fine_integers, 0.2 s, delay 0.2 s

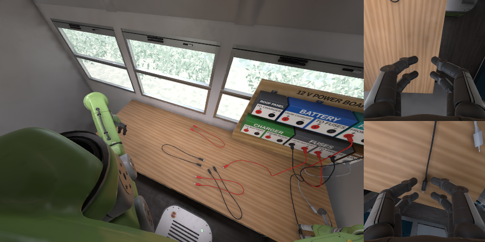R 316 -507 51, 8 3 -100, 32 -95 0, 26, tips 18 -21 146, 18 21 147, -18 22 146, -18 -21 146. L 325 525 223, 0 0 -100, -100 -2 0, 26, tips 18 21 147, 18 -21 147, -18 -21 147, -18 21 147. Base. Camera 102 31 826, 59 26 -76, 40 -92 0
31642,-50695,5115,-30803,-5053,-1345,2604,1826,-2134,14642,1842,2070,14660,-1842,2157,14614,-1842,-2106,14629,32513,52532,22286,-22445,21953,18,2609,1842,2117,14657,1842,-2092,14669,-1842,-2093,14669,-1842,2092,14669,0,0,0

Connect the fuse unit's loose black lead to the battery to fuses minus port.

32628,-50365,2281,-30859,-4885,-1365,2623,1826,-2120,14639,1842,2132,14661,-1842,2138,14614,-1842,-2098,14634,32532,52537,22275,-22453,21961,20,2568,1842,2054,14695,1842,-2065,14678,-1842,-2065,14678,-1842,2062,14678,-8,-14,-2
